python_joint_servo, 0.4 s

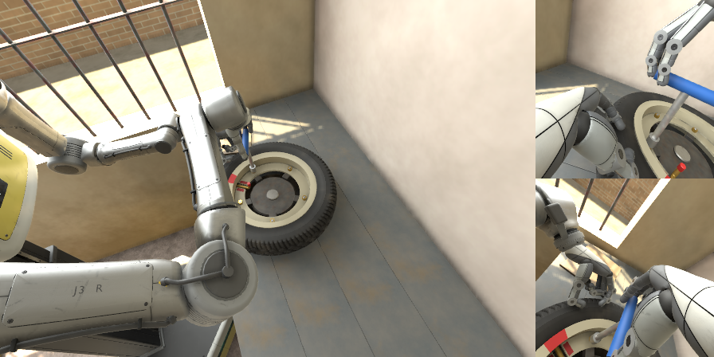R joints 54 22 -65 103 48 -63 14, 568 111 216, 4 -3 -100, 34 94 -1, 88, tips 9 -6 134, 25 89 136, 7 107 136, -11 94 131. L joints -7 18 -19 111 23 -36 57, 547 166 107, 27 -76 -59, -94 -34 0, 18, tips 16 -27 122, 18 -75 123, 7 -47 80, -11 -44 71. Torso joints 887. Base. Camera 481 -449 768, 15 58 -80, 91 -40 -12
right.servo_j([0.942, 0.387, -1.128, 1.801, 0.837, -1.107, 0.239])
right.gripper.move(0.088)
right.move_thumb(0.009, -0.006, 0.134)
right.move_index(0.025, 0.089, 0.136)
right.move_middle(0.007, 0.107, 0.136)
right.move_ring(-0.011, 0.094, 0.131)
left.servo_j([-0.124, 0.321, -0.333, 1.937, 0.408, -0.631, 1.000])
left.gripper.move(0.018)
left.move_thumb(0.016, -0.027, 0.122)
left.move_index(0.018, -0.075, 0.123)
left.move_middle(0.007, -0.047, 0.080)
left.move_ring(-0.011, -0.044, 0.071)
torso.move(0.887)
base.move(0.000, 0.000, 0.000)

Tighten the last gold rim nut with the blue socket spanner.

right.servo_j([0.957, 0.393, -1.117, 1.815, 0.856, -1.125, 0.246])
right.gripper.move(0.073)
right.move_thumb(0.006, 0.010, 0.136)
right.move_middle(0.007, 0.092, 0.136)
right.move_ring(-0.011, 0.095, 0.131)
left.servo_j([-0.125, 0.318, -0.337, 1.928, 0.405, -0.622, 0.992])
left.gripper.move(0.022)
left.move_thumb(0.015, -0.023, 0.123)
left.move_ring(-0.011, -0.044, 0.070)
